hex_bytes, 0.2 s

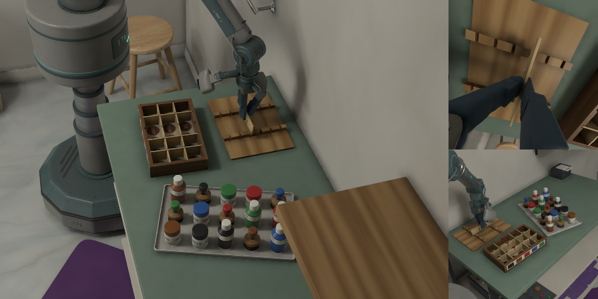R 114 1380 1507, 0 100 0, -96 0 -29, 3. Base. Camera 1432, 3 72 70, 100 -4 0

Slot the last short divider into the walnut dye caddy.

7FD8306D2804803855FFF800800800
